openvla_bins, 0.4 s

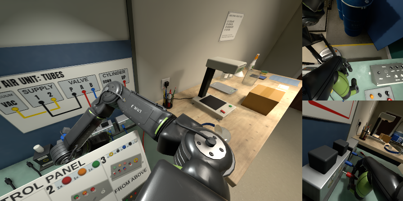R -264 236 587, -4 53 85, 78 -51 35, 2, tips 18 34 107, 19 57 108, 7 45 63, -10 43 56, -22 42 50. L -479 255 30, -69 59 42, -60 -79 12, 12, tips 18 -28 106, 17 -66 108, 7 -44 74, -10 -40 66, -21 -39 60. Base. Head -56 36. Camera 577, 0 -81 -59

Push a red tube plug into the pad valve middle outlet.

124 124 127 128 128 128 1 128 128 128 128 128 128 128 128 128 128 128 128 128 128 128 128 128 128 128 128 128 32 128 128 128 128 128 128 128 128 128 128 128 128 128 128 128 128 128 128 128 128
